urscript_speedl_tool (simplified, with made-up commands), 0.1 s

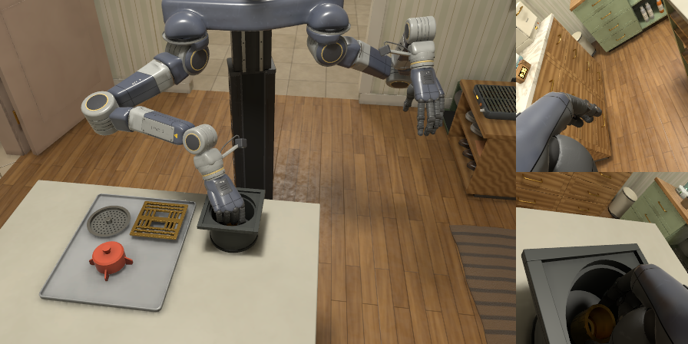R -72 852 806, 1 100 1, 55 0 -84, 22, tips 13 21 124, 15 72 125, 6 45 63, -10 43 56, -22 41 51. L 426 679 1023, 0 100 0, -13 0 99, 96, tips 15 12 123, 21 -106 124, 4 -106 125, -13 -107 122, -28 -104 102. Base. Camera 904, -1 65 76, 100 1 0

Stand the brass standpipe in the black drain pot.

right: speedl(in_tool([-0.006, 0.003, 0.002, -0.04, 0.00, 1.90]), a=5)
right: rq_move(235)
right: set_thumb([0.000, 0.000, 0.000])
right: set_index([0.000, 0.000, 0.000])
right: set_middle([0.000, 0.000, 0.000])
right: set_ring([0.000, 0.000, 0.000])
right: set_little([0.000, 0.000, 0.000])
left: speedl(in_tool([0.000, 0.000, 0.000, 0.00, 0.00, 0.00]), a=5)
left: rq_move(0)
left: set_thumb([0.000, 0.000, 0.000])
left: set_index([0.000, 0.000, 0.000])
left: set_middle([0.000, 0.000, 0.000])
left: set_ring([0.000, 0.000, 0.000])
left: set_little([0.000, 0.000, 0.000])
set_base([0.000, 0.000, 0.00])
